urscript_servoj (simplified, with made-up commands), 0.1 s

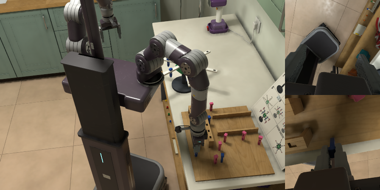R joints 114 37 46 97 0 1 -51, -59 -461 76, 0 0 -100, -89 -45 0, 13. L joints 5 15 28 103 0 34 35, 411 218 274, 0 0 -100, 64 -77 0, 94. Torso joints 834. Base. Camera -1031 -707 1363, 65 34 -68, 40 -91 -7
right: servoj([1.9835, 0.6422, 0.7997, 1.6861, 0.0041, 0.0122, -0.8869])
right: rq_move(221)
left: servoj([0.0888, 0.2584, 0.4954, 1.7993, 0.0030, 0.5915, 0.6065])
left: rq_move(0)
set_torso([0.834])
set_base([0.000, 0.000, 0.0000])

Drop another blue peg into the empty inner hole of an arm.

right: servoj([1.9488, 0.5650, 0.7167, 1.8245, -0.0223, 0.0346, -0.8781])
right: rq_move(255)
left: servoj([0.0896, 0.2434, 0.5353, 1.7724, 0.0034, 0.5938, 0.6053])
set_torso([0.837])
set_base([0.000, 0.000, 0.0001])
